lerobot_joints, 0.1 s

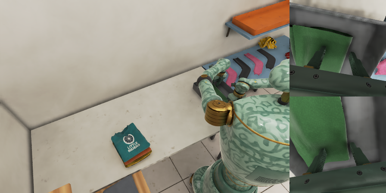R joints 86 10 -101 95 -125 86 36, 405 34 832, -6 10 -99, 44 -89 -12, 60. L joints 81 9 -81 48 105 -108 -77, 601 130 833, -6 10 -99, 50 -86 -12, 59. Torso joints 300. Base. Camera -482 465 1914, 65 14 -75, 13 -99 -6
{"right_j1.pos": 86.3, "right_j2.pos": 9.8, "right_j3.pos": -101.3, "right_j4.pos": 94.8, "right_j5.pos": -124.5, "right_j6.pos": 85.8, "right_j7.pos": 35.6, "right_grip.pos": 55, "left_j1.pos": 80.6, "left_j2.pos": 9.2, "left_j3.pos": -80.7, "left_j4.pos": 47.7, "left_j5.pos": 104.8, "left_j6.pos": -108.0, "left_j7.pos": -77.1, "left_grip.pos": 54, "t1.pos": 299.8, "forward.pos": 0.0, "left.pos": 0.0, "turn_left.pos": 0.0}

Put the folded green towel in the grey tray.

{"right_j1.pos": 85.5, "right_j2.pos": 9.6, "right_j3.pos": -101.7, "right_j4.pos": 94.1, "right_j5.pos": -125.0, "right_j6.pos": 85.2, "right_j7.pos": 35.5, "right_grip.pos": 55, "left_j1.pos": 80.0, "left_j2.pos": 8.5, "left_j3.pos": -80.7, "left_j4.pos": 46.4, "left_j5.pos": 103.8, "left_j6.pos": -106.9, "left_j7.pos": -78.2, "left_grip.pos": 54, "t1.pos": 299.8, "forward.pos": 0.0, "left.pos": -0.1, "turn_left.pos": 0.0}
